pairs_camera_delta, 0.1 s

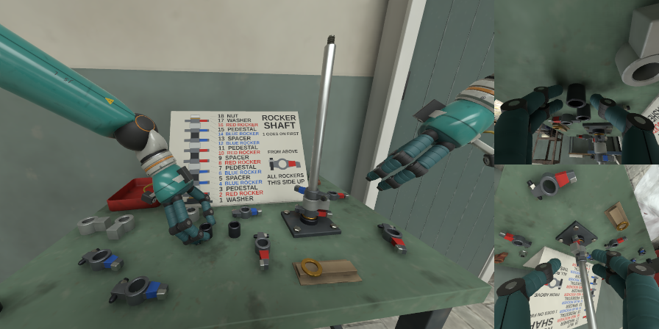R 251 20 311, -54 68 49, -56 14 -82, 43, tips 0 -31 146, 12 29 146, -12 30 146. L -90 134 353, 52 84 15, 18 -27 95, 37, tips 0 28 145, 12 -27 146, -12 -27 147. Base. Head -6 17. Camera 253, 0 -96 -29

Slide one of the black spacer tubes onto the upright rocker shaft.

R: position x=+0 y=+0 z=+0 rotation rx=-0.1 ry=-0.1 rz=+0.0 grip=+1 thumb thumb_x=+0 thumb_y=-1 thumb_z=+0 index index_x=+0 index_y=+1 index_z=+0 middle middle_x=+0 middle_y=+0 middle_z=+0 | L: position x=+0 y=+0 z=+0 grip=+1 thumb thumb_x=+0 thumb_y=+0 thumb_z=+0 index index_x=+0 index_y=+0 index_z=+0 middle middle_x=+0 middle_y=+0 middle_z=+0
